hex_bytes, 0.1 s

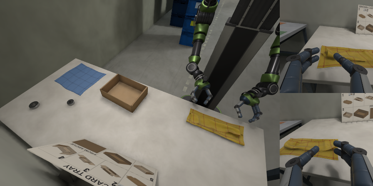R 353 617 466, -28 29 -92, -96 1 29, 37, tips 0 -28 146, 12 26 147, -12 27 147. L 566 620 355, -45 27 -85, -88 0 47, 36, tips 0 27 146, 12 -26 147, -12 -26 147. Base. Camera 693, -1 76 66, 100 2 0

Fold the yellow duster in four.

8438397D77F47657F5A8B8007E680080080D8008008128008497F87ED81075F7E1A8080081C8018007F18008007F1800800800800
